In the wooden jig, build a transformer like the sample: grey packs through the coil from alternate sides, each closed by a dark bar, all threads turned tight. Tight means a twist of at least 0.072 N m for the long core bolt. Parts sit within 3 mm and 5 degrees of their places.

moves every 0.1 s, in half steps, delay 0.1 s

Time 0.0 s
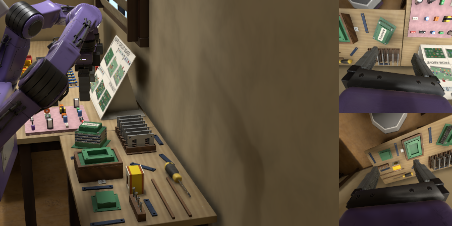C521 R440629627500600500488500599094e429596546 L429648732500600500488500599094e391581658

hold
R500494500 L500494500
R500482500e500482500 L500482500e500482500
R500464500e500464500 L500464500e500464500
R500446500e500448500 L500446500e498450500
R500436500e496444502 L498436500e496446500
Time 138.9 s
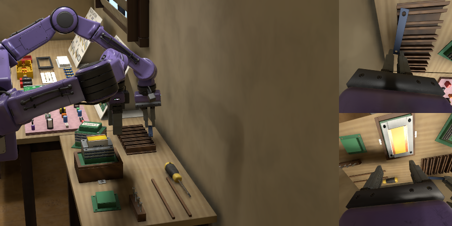C521 R460666651501600501472499596072e456602567 L483689721508600503400508504015e408589714

R529476378e478502384 L466442377501562506500
R529482376e470506385 L465446375501562506500
R529484376e464512386 L463448372501562506500
R527484376e457518390 L463454370501562506500
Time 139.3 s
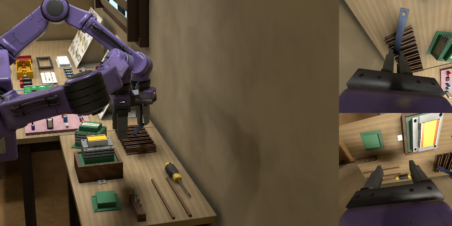C521 R465662629500600501472499596072e451603546 L477680699506600502409504541015e404580708

R526484380e454522400 L463458368501562506500
R523486398 L463462368499562506500
R517488423 L461464368499562506500
R510492455498500500500 L459472368500562504500
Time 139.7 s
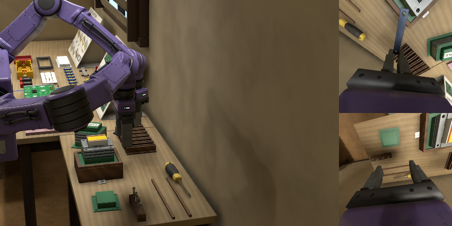C521 R469659611500600501472499596072e444606531 L471673676503600501430501572015e401575701

L457482368500562504500
L456504376500560504500e511508467
L457526392497558506500e520518474
L465546439498544504500e523522488
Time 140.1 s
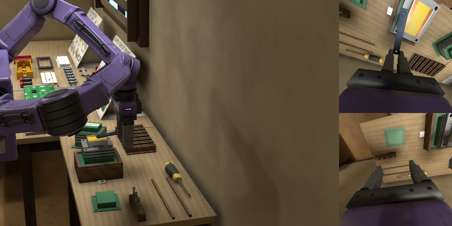C521 R470659608500600500472500596072e442607529 L464672654501600501461499592015e403576694

L477552484498526502500
L487540507
hold
hold
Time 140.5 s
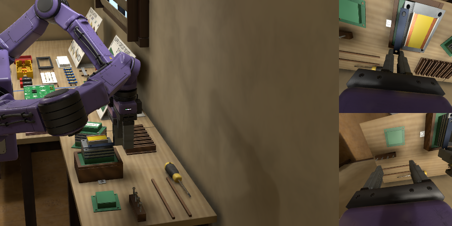C521 R470659609500600500472500596072e442607529 L461679652500600500472500596015e405578694

hold
hold
hold
hold
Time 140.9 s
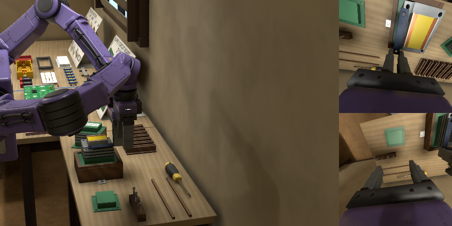C521 R470659608500600500472500596072e443607529 L461679652500600500472500596015e405578694

hold
L500500500
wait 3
L498504504497502510500
L496508506495502516500
L497510506495500516500
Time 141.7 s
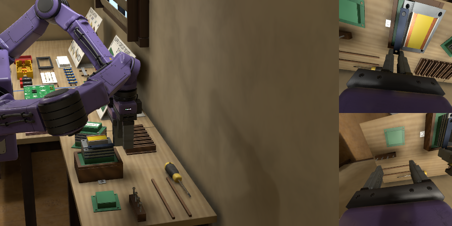C521 R470659608500600500472500596072e443607529 L460680653498600499472500596015e406579696

L500506504497500508500
hold
L498500500500500500511
hold
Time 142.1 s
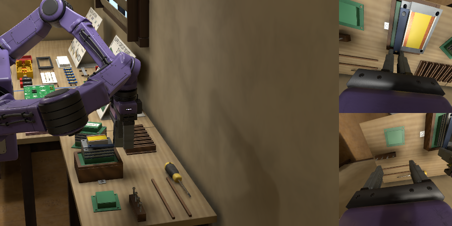C521 R470659608500600500472500596072e443607529 L460681653492600498473500596017e407581697

L500500500
hold
hold
hold
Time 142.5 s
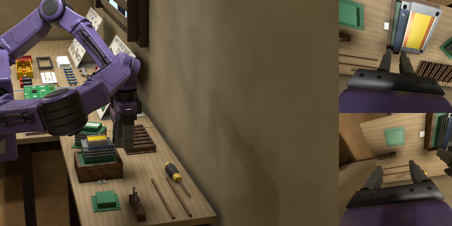C521 R470659608500600500472500596072e443607529 L460681653492600498472500596026e407581697

L516502505503500492540
L527508514505500484540
L522524528503500486525
L505540539501500494500
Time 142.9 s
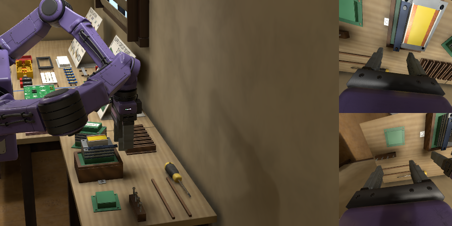C521 R470659608500600500472500596072e443607529 L463683655498600500472500596068e407581696

L494546542500500500500
L489542537500500502500
L482526521
L473512506e495496510
